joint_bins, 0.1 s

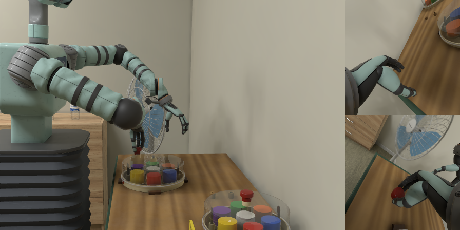R joints 65 22 -80 105 60 -65 55, 345 109 926, 1 0 -100, 41 91 0, 26, tips 12 18 105, 18 57 106, 4 56 105. L joints 80 67 -95 107 68 -39 58, 504 195 978, 0 -1 -100, -87 49 0, 60, tips 13 -3 105, 17 -76 106, 3 -76 105. Torso joints 332. Base. Camera 348 -1365 1330, 9 98 -18, 100 -9 2

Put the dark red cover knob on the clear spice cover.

133 142 131 137 142 132 116 36 128 128 128 128 128 128 128 128 128 128 128 128 128 128 128 128 190 128 128 128 128 128 128 128 128 128 128 128 128 128
